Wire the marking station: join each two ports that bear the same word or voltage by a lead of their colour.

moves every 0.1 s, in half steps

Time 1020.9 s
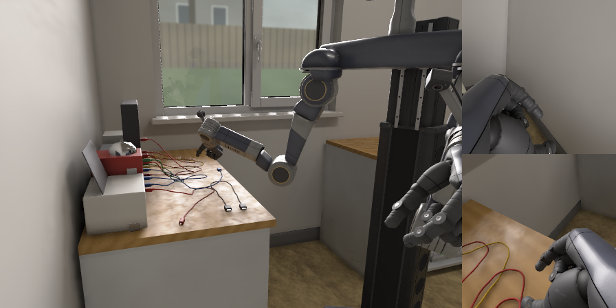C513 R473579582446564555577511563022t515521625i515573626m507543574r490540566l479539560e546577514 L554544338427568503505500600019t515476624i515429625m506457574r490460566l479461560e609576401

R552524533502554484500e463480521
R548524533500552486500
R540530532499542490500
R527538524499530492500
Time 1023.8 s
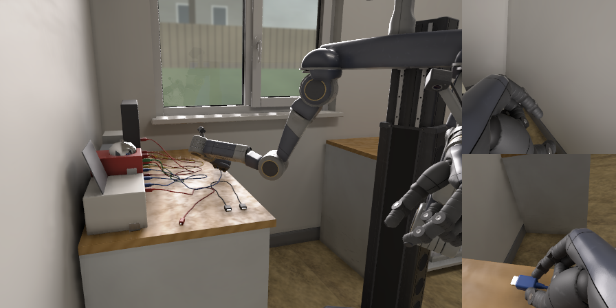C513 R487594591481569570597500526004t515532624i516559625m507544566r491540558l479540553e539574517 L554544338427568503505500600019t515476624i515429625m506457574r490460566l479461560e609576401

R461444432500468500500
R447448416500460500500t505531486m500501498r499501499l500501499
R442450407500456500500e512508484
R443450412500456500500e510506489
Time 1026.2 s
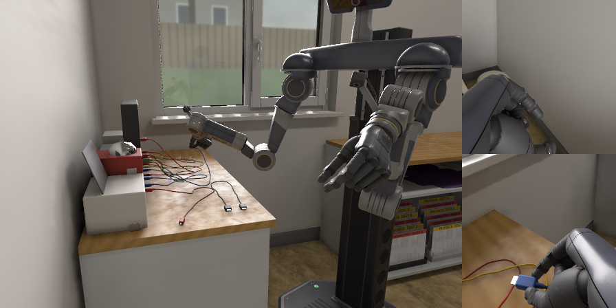C513 R458574609449568552571500571004t516533624i516559626m507545563r490542556l478542551e534576557 L543544388427568505507500600019t515476624i515429625m506457574r490460566l479461560e600576445

B469438496
B468438496
B469440497
B471443497
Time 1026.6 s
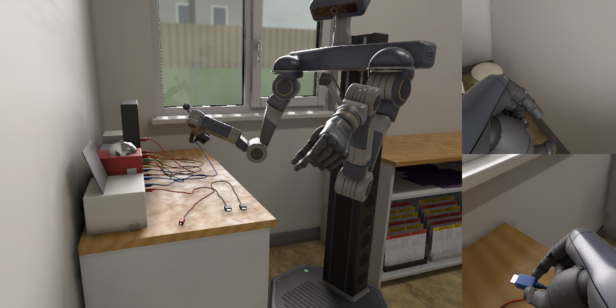C513 R454575641449569552572500570004t517533624i516559626m507545563r490543556l478542551e530576588 L537544419427568505508500600019t515476624i515429625m506457574r490460566l479461560e594576475

B472445497
B474449497
B477455497
B480461497
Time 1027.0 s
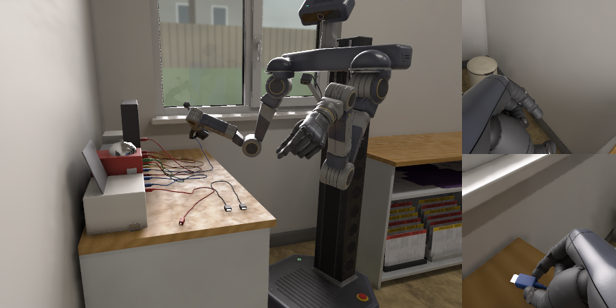C513 R451575667450569553572500569004t517533624i516559626m507545563r490543556l478542551e526576613 L532544443427568506509500600019t515476624i515429625m506457574r490460566l479461560e590576500

B483467498
B487474499
B491481499
B495489499
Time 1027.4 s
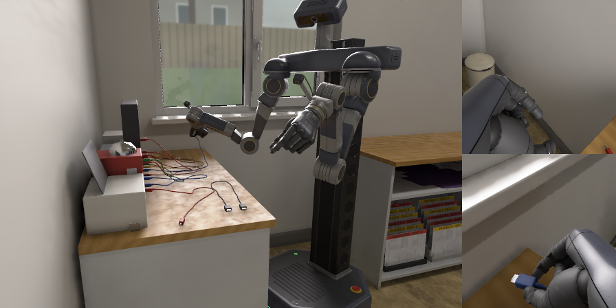C513 R450575679450568553572500569004t517533624i516559625m507545563r490543556l478542551e524576627 L530544455427568506509500600019t515476624i515429625m506457574r490460566l479461560e587576514

hold
Rt502531486
hold
hold
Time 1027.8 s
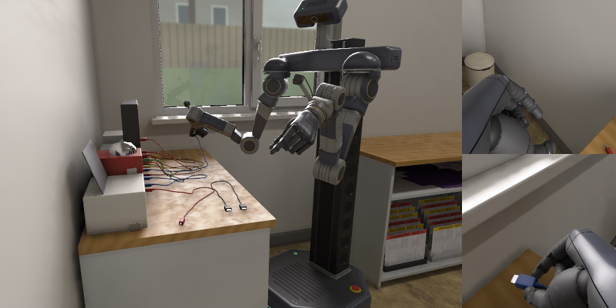C513 R450574678450568553572500569004t516533624i516559626m507545563r490543556l478542551e524576628 L530544454427568506509500600019t515476624i515429625m506457574r490460566l479461560e587576515

hold
hold
hold
hold
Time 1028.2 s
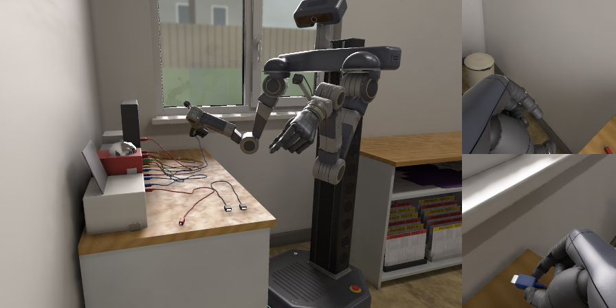C513 R450575679450568553573500569004t516533624i516559626m507545563r490543556l478542551e524576628 L530544455427568506509500600019t515476624i515429625m506457574r490460566l479461560e587576515

R497498490500496500500
R489500478500488500500
R475504458500478500500
R464508439500468500500
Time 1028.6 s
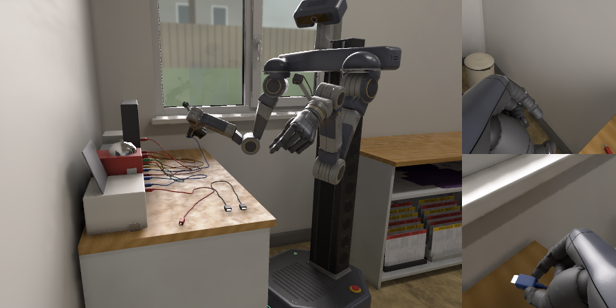C513 R445575672444568547564500577004t516533624i516559626m507545563r490543556l478542551e525577627 L530544455427568506509500600019t515476624i515429625m506457574r490460566l479461560e587576515

R456508421498458502500
R453508413498452502500
R456510409498448500500
R458512410498448500500
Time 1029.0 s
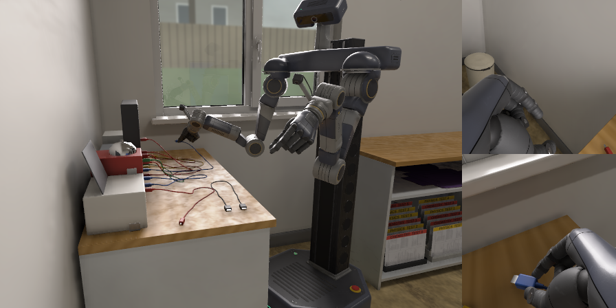C513 R435578652431569523532501595004t516533624i516559626m507545563r490543556l478542551e529579624 L530544455427568506509500600019t515476624i515429625m506457574r490460566l479461560e587576515

R460510410500448502500
R456510409500448502500
R443508412498452502500e491496507
R429510416498456500500
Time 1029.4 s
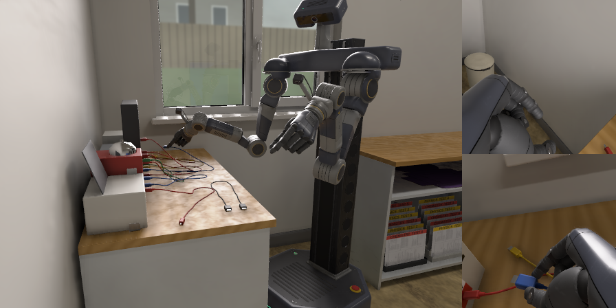C513 R423580631427568495495502600004t516533624i516559626m507545563r490543556l478542551e531579623 L530544455427568506509500600019t515476624i515429625m506457574r490460566l479461560e587576515

R418512420498460500500
R419518428498466500500
R438534451500480500500
R463548477500492500500
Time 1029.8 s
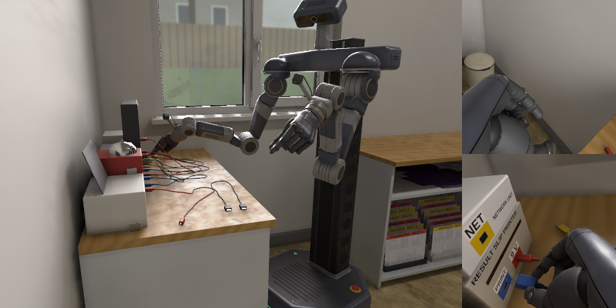C513 R407587617430569481475502597004t516533624i516559626m507545563r490543556l478542551e522576623 L529544455427568506509500600019t515476624i515429625m506457574r490460566l479461560e587576515

R481542493
R492528501
hold
R502502500
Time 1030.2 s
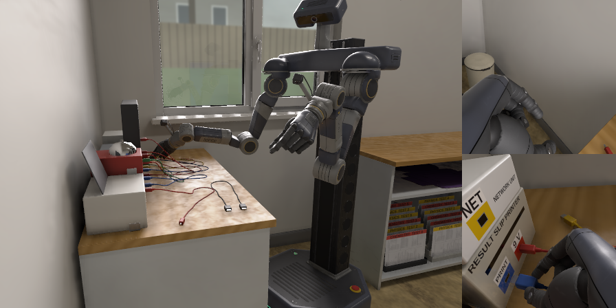C513 R405592616430569480475502597004t516533624i516559626m507545563r490543556l478542551e521575623 L530544455427568506509500600019t515476624i515429625m506457574r490460566l479461560e587576515

hold
hold
R500500502502500502500
R496500501506500503500
R494500499
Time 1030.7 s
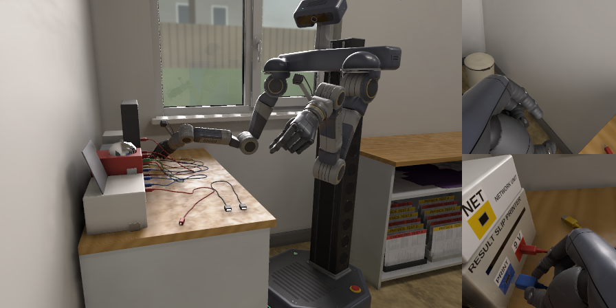C513 R404593616430569482475500597004t516533624i516559626m507545563r490543556l478542551e521575623 L530544455427568506509500600019t515476624i515429625m506457574r490460566l479461560e587576515

R494498497
R494498497500500502500
R492500499
R492500499498502500500
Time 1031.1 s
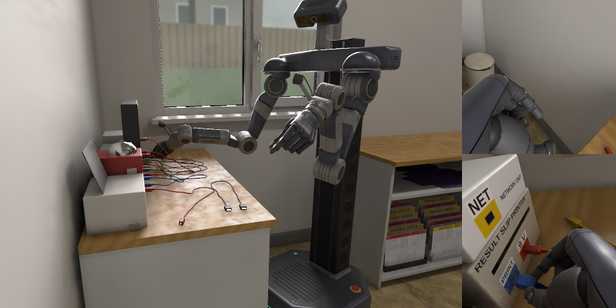C513 R403593616429568482475500597004t515533624i516559626m507545563r490543556l478542551e519575623 L530544455427568506509500600019t515476624i515429625m506457574r490460566l479461560e587576515

R494498497494504499500
R496498497488506496500
R494500497484506496500
R494500497486506496500
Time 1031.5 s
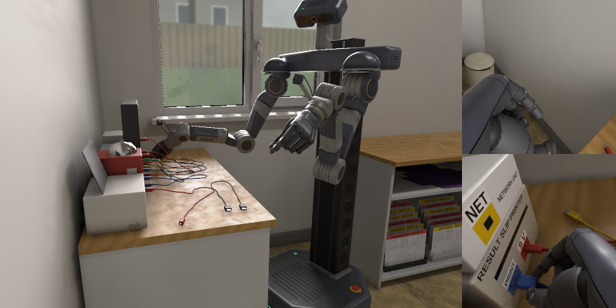C513 R402593616430568479479508597004t513533624i516559626m507545563r490543556l478542551e517573622 L530544455427568506509500600019t515476624i515429625m506457574r490460566l479461560e587576515

R495498495488504496500
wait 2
R497500495t508530487
hold
R497500495498498502500t509534484i507465481
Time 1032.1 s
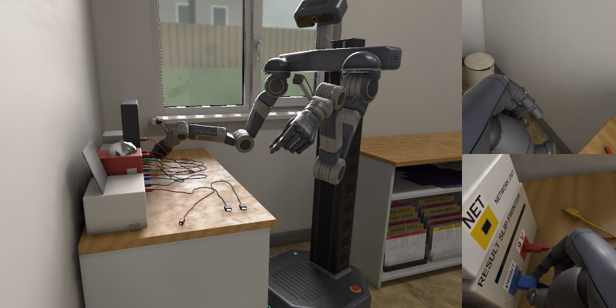C513 R401593615430568478481512597004t513533624i516559626m507545563r490543556l478542551e516573622 L530544455427568506509500600019t515476624i515429625m506457574r490460566l479461560e587576515

R495500493491504507500t509537482i508463479e497498504
R491500489482508512500t509537481i508463478
R490500486480508515500t510537481
R486500484481508518500
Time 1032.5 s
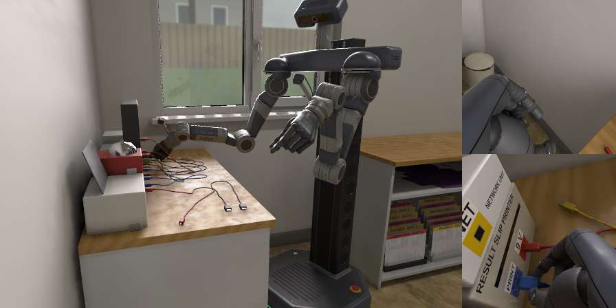C513 R401593615425561476486520597003t511534623i516559625m507545563r490543556l478542551e517573622 L530544455427568506509500600019t515476624i515429625m506457574r490460566l479461560e587576515

R482500481486508516500t512537481
R480498481488506515500t509538481i508461477
R478496481491504509500
R478496483493502505500
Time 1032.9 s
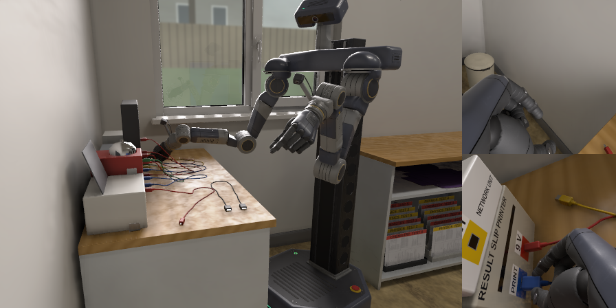C513 R400592615418553477491527596001t507537622i516562626m507545563r490543556l478542551e517573621 L530544455427568506509500600019t515476624i515429625m506457574r490460566l479461560e587576515

R480496485
hold
R481500489
hold
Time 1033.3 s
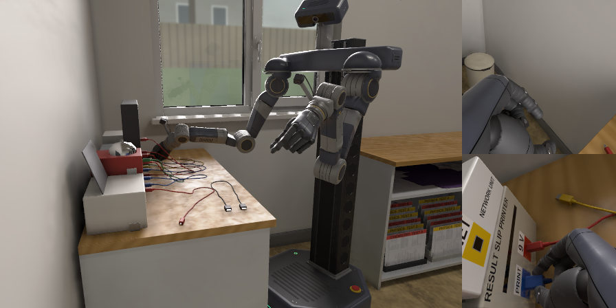C513 R399592614418552477492529595000t505539621i516563626m507545563r490543556l478542551e516573620 L530544455427568506509500600019t515476624i515429625m506457574r490460566l479461560e587576515

R483502492t514532484
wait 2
R490502497500498502500t514529487i507461480m500500501l500499501
R498502502500500502500t512514496i503476491m500498503r500498503l501498502
R499502504t511496502i500496498m499499507r500498507l501499505
